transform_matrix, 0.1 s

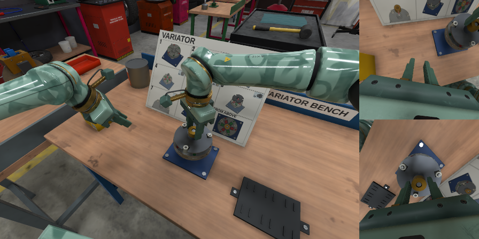R 445 48 139, -1 1 -100, 77 63 0, 42. L 420 270 158, 39 -32 -86, -64 -77 -1, 24. Base. Camera 120 19 519, 68 16 -72, 23 -97 0
right matrix: -0.635 0.773 -0.013 0.445 0.773 0.635 0.012 0.048 0.017 -0.003 -1.000 0.139; gripper: 0.042
left matrix: 0.657 -0.643 0.393 0.420 -0.558 -0.766 -0.320 0.270 0.506 -0.009 -0.862 0.158; gripper: 0.024
base: 0.000 0.000 0.000

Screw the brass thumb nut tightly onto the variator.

right matrix: -0.915 0.402 -0.010 0.446 0.402 0.915 0.009 0.049 0.013 0.004 -1.000 0.140
left matrix: 0.658 -0.643 0.393 0.420 -0.558 -0.766 -0.320 0.270 0.506 -0.009 -0.862 0.158; gripper: 0.025
